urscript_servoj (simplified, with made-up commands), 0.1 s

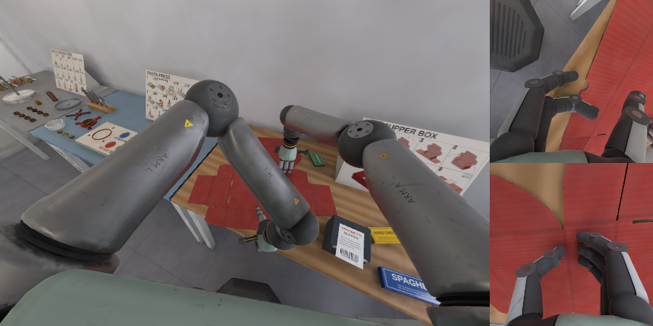R joints 90 -2 -128 38 -64 30 -46, 679 -104 20, 0 0 -100, -100 -4 0, 18, tips 0 -18 144, 23 17 147, 0 17 146, -23 17 146. L joints 102 -17 -122 116 -69 -9 56, 336 -21 12, 25 16 -96, 92 26 28, 59, tips 0 98 131, 23 1 140, 0 22 97, -23 1 140. Torso joints 695. Base. Camera 127 11 640, 66 9 -74, 14 -99 0
right: servoj([1.5741, -0.0325, -2.2407, 0.6628, -1.1254, 0.5163, -0.8008])
right: rq_move(220)
right: set_thumb([0.000, -0.018, 0.144])
right: set_index([0.023, 0.017, 0.147])
right: set_middle([0.000, 0.017, 0.146])
right: set_ring([-0.023, 0.017, 0.146])
left: servoj([1.7772, -0.2926, -2.1353, 2.0168, -1.2069, -0.1642, 0.9817])
left: rq_move(136)
left: set_thumb([0.000, 0.098, 0.131])
left: set_index([0.023, 0.001, 0.140])
left: set_middle([0.000, 0.022, 0.097])
left: set_ring([-0.023, 0.001, 0.140])
set_torso([0.695])
set_base([0.000, 0.000, 0.0000])

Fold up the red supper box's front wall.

right: servoj([1.5460, -0.0401, -2.2481, 0.6481, -1.1030, 0.5048, -0.7967])
right: rq_move(193)
right: set_thumb([0.000, -0.027, 0.147])
right: set_index([0.023, 0.021, 0.149])
right: set_middle([0.000, 0.021, 0.149])
right: set_ring([-0.023, 0.022, 0.149])
left: servoj([1.7786, -0.2883, -2.1351, 2.0127, -1.2049, -0.1605, 0.9726])
left: rq_move(137)
left: set_thumb([0.000, 0.097, 0.131])
left: set_index([0.023, 0.000, 0.141])
left: set_ring([-0.023, 0.000, 0.141])
set_torso([0.693])
set_base([0.000, 0.000, -0.0004])
